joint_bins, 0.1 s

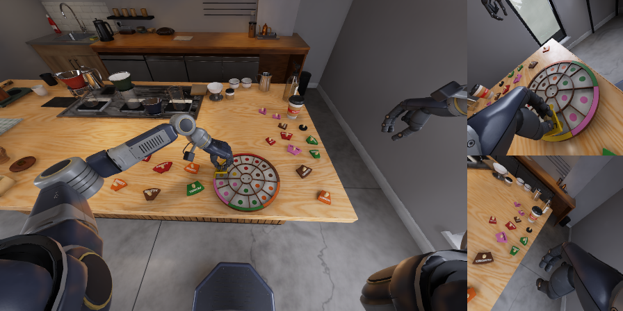R joints 70 76 -39 85 65 -100 -2, 484 -463 1221, 0 0 -100, 100 0 0, 20, tips 15 29 124, 24 64 125, 6 64 125, -10 40 66, -21 39 60. L joints 38 73 -85 84 99 -66 -47, 488 60 1017, 0 0 -100, -6 100 0, 6, tips 15 -34 125, 24 -53 126, 6 -57 126, -10 -40 65, -21 -39 58. Torso joints 673. Base. Camera 112 2 1531, 65 2 -76, 3 -100 0

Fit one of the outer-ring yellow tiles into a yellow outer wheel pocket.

128 128 128 128 128 128 128 53 128 128 128 128 128 128 128 128 128 128 128 128 128 128 128 128 128 128 128 128 128 128 11 128 128 128 128 128 128 128 128 128 128 128 128 128 128 128 128 128 128 128
